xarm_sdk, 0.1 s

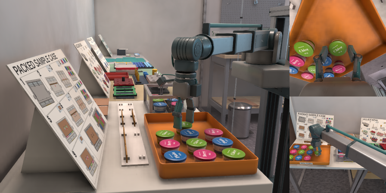R 621 612 45, 0 0 -100, -71 -70 0, 60. Camera 832 1409 328, -11 -97 -24, -99 11 0
arm.set_servo_cartesian([620.8, 612.4, 44.5, -179.9, 0.0, -45.4])
arm.set_gripper_position(531)

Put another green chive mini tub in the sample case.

arm.set_servo_cartesian([620.8, 612.4, 44.7, -180.0, 0.0, -45.4])
arm.set_gripper_position(443)
